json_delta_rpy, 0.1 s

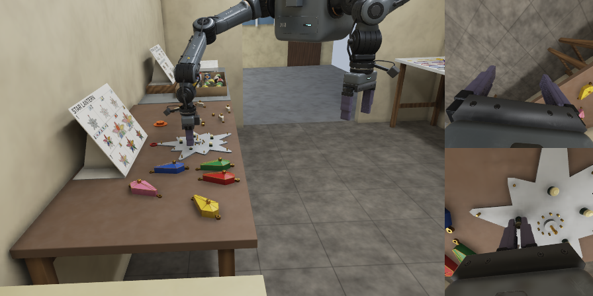R 562 -129 39, 0 0 -100, -57 -82 0, 13. L 300 450 244, 0 0 -100, 100 0 0, 94. Base. Camera 1183 987 545, -53 -75 -39, -81 59 -4

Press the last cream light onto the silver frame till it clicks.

{"right": {"position": {"x": -0.3, "y": 0.1, "z": -3.2}, "grip": 0.00}}
